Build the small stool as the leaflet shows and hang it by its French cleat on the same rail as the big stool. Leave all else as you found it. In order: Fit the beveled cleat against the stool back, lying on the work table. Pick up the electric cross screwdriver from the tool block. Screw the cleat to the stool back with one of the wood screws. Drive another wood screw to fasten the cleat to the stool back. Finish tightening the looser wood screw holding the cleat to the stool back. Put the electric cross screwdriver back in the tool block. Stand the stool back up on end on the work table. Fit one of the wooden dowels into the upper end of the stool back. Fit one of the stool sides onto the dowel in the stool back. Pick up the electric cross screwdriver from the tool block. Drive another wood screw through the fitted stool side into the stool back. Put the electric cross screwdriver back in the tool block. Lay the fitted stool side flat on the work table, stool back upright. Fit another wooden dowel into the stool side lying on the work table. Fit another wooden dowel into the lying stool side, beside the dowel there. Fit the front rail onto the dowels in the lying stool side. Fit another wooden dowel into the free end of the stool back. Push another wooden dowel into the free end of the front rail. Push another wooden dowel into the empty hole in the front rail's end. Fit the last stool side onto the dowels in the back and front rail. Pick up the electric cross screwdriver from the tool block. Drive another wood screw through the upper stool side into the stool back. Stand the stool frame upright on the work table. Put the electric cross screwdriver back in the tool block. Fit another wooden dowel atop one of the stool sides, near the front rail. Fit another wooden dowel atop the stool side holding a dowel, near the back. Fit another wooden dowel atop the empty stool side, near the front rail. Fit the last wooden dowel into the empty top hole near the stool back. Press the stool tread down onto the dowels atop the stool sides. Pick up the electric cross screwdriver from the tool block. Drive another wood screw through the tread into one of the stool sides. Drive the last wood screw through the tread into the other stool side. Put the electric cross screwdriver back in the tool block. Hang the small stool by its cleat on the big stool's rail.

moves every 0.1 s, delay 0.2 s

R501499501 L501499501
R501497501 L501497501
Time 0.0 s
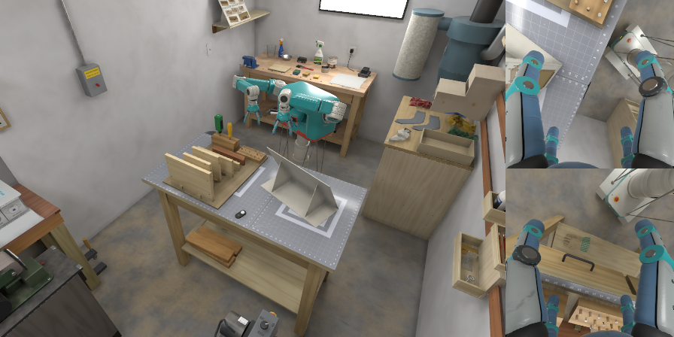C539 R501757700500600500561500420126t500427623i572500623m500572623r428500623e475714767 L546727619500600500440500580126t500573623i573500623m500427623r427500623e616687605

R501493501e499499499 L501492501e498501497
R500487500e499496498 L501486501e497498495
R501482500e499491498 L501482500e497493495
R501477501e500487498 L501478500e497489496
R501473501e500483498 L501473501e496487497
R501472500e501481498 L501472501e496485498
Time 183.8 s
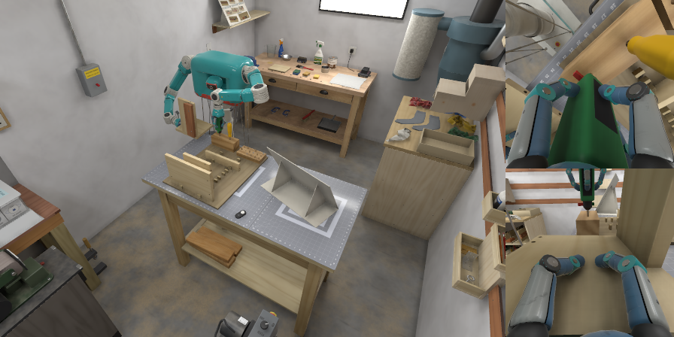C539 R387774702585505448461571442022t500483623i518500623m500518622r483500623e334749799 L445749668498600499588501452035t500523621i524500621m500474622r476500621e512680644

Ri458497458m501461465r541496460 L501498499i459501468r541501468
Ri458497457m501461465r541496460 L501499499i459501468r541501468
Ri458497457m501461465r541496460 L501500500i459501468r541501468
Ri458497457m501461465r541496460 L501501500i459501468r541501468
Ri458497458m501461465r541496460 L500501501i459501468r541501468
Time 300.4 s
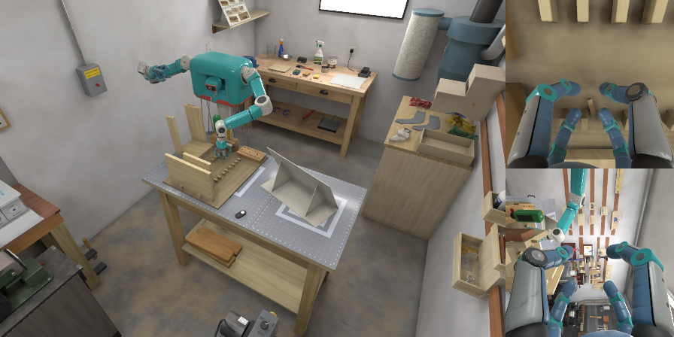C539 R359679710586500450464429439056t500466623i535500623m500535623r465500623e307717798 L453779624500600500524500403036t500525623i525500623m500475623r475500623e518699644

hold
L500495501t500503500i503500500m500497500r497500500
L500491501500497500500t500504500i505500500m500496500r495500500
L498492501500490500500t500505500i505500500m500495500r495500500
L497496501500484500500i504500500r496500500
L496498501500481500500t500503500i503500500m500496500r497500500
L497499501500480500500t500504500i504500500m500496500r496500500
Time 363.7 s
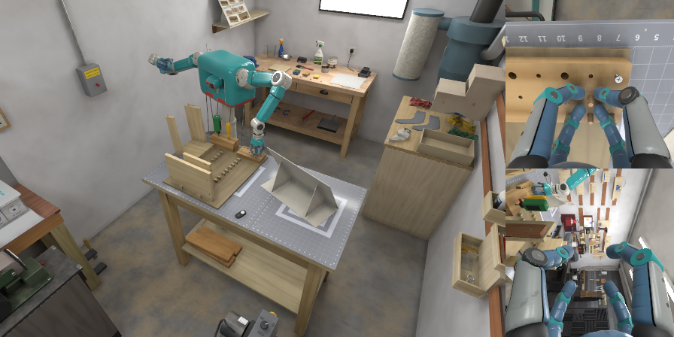C539 R355679742567500426447429453056t500466623i535500623m500535623r465500623e332717842 L509777627500600500597500524020t500516623i517500623m500483623r484500623e543664652

Lt500496500i496500500m500504500r503500500
Lm500505500r504500500
Lt500495500i495500500m500505500r504500500
Lt500495500i495500500m500505500r504500500
Lt500495500i495500500m500505500r504500500
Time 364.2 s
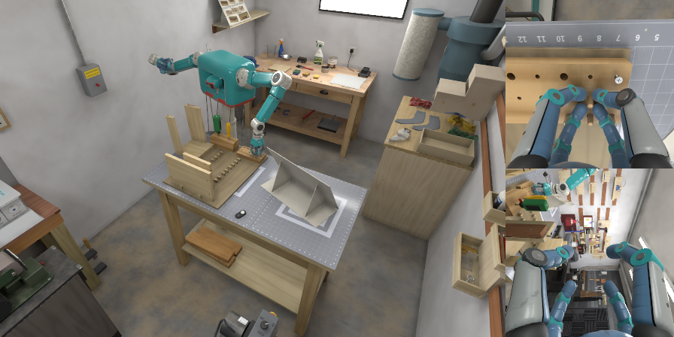C539 R355679742567500426447429453056t500466623i535500623m500535623r465500623e332717842 L509777627500600500597500523013t500513623i514500623m500487623r486500623e543664652

Lt500495500i495500500m500506500r505500500
Lt500498500i495500500m500502500r505500500
Lt500501500i495500500m500501499r501500500
Lt500495497i493500496m500509495r507500496
Lt500487493i484500490m500519489r516500490
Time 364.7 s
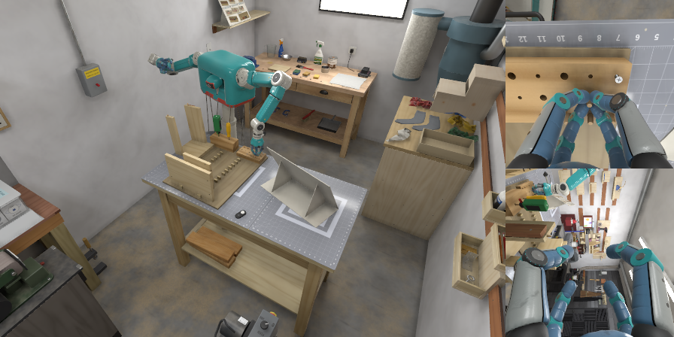C539 R355679742567500426447429453056t500466623i535500623m500535623r465500623e332717842 L509777627500600500597500523005t500509624i509500624m500490624r490500624e543664652

Lt500482488i477500482m500526482r524500482
Lt500482488i476500482m500526481r525500482
hold
Li478500483
hold
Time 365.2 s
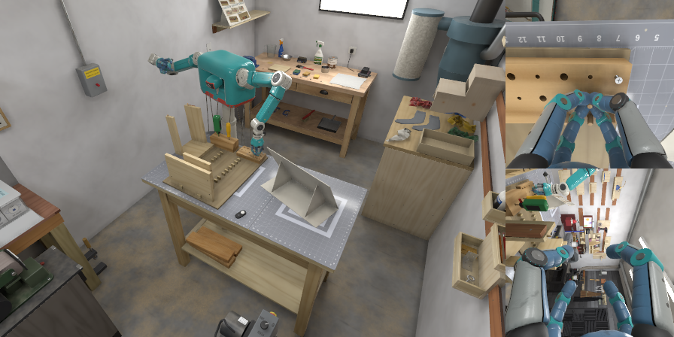C539 R355679742567500426447429453056t500466623i535500623m500535623r465500623e332717842 L509777627500600500597500523002t500507623i506500622m500492623r491500623e543664652

hold
L500492500
L500484500
L497473501
L491464502
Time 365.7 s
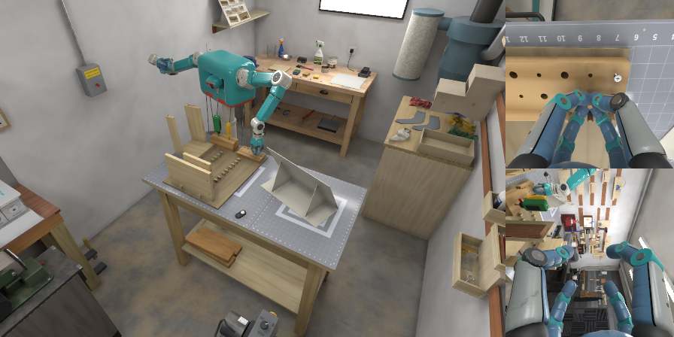C539 R355679742567500426447429453056t500466623i535500623m500535623r465500623e332717842 L509775627500600500597500523002t500507623i506500622m500492623r491500623e543664652

L477463504
L464467506
L455469506500500499500
L451470506
L450470507500500499500
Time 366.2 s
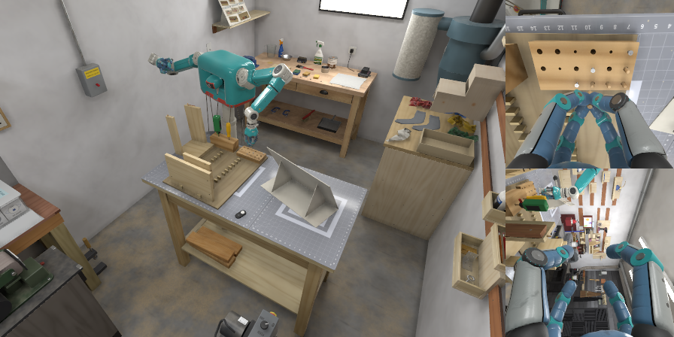C539 R355679742567500426447429453056t500466623i535500623m500535623r465500623e332717842 L497758629500600499597500523002t500507623i506500622m500492623r491500623e544657657

L450470508
L449470508
L449470507499500499500e472517473
L450471507i478500484m499526481r525500482e465514473
L449471507m499526481
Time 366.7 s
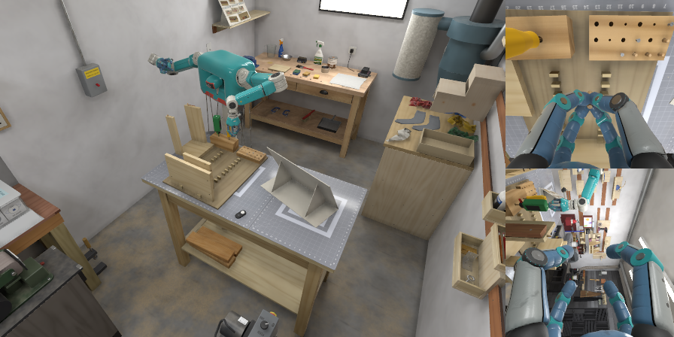C539 R355679742567500426447429453056t500466623i535500623m500535623r465500623e332717842 L469742632502600499597498523002t500507623i506500622m500492623r491500623e537665647

L449472507m499526481
L449473507500500499500m499526481
L448476507m498526481
L447478508m498526481
L446480508499500500500m498526481
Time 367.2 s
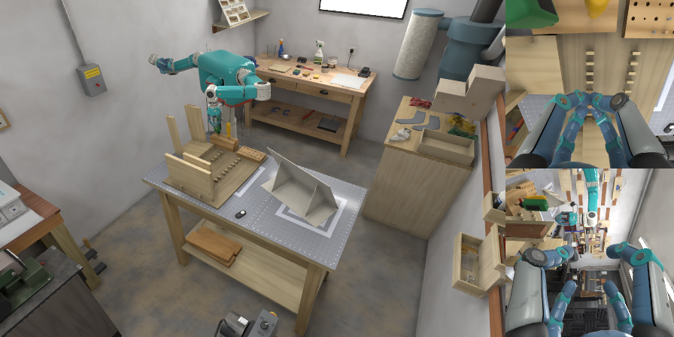C539 R355679742567500426447429453056t500466623i535500623m500535623r465500623e333717842 L441727635504600498597497523001t500507623i506500622m500492623r491500623e515672634

L445481507499500499500m498526481e442499497
L445482507m498526481e440494503
L445483508499500500500m498526481r525500481
L445483508499500500500t499484489m498526481
L445482507t499484489m498526481
